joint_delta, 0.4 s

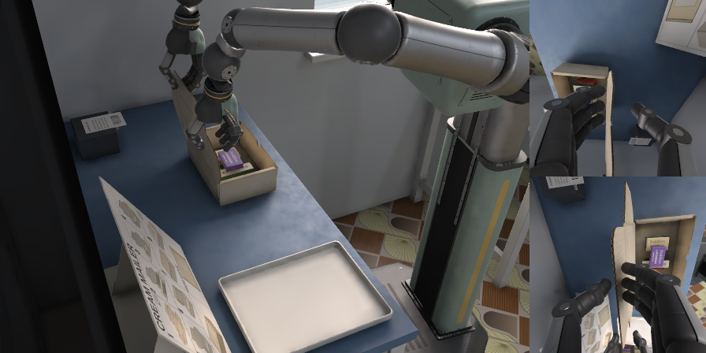R joints 123 31 -126 87 -67 23 -44, 635 -236 1089, 15 2 -99, -98 -14 -15, 13, tips 0 -18 145, 23 14 146, 0 13 147, -23 13 147. L joints 113 8 -117 80 -55 26 -2, 607 -37 1042, 6 -23 -97, 99 17 3, 36, tips 0 28 145, 23 -26 147, 0 -26 147, -23 -25 147. Torso joints 774. Base. Camera 828 1047 1820, -24 -74 -62, -96 29 1

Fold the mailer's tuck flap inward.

R500500500500500500500487t500506500i500492500m500492500r500492500 Lt500500500i500501500m500501500r500500500 B500500500
